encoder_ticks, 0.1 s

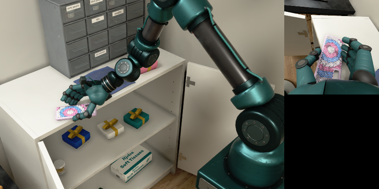R joints 89 45 118 -45 -17 12, 255 -598 827, 68 -46 -57, -33 -89 32, 57, tips 0 -40 144, 35 36 147, 12 36 147, -12 36 147, -35 42 147. Camera 729 241 1542, -57 -58 -57, -72 70 0
3061,2564,3392,1541,1858,2182,57,0,-40,144,35,36,147,12,36,147,-12,36,147,-35,42,147

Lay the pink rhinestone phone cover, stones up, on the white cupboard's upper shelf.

3061,2557,3392,1542,1862,2186,39,0,-34,143,35,32,147,12,32,147,-12,32,147,-35,34,146
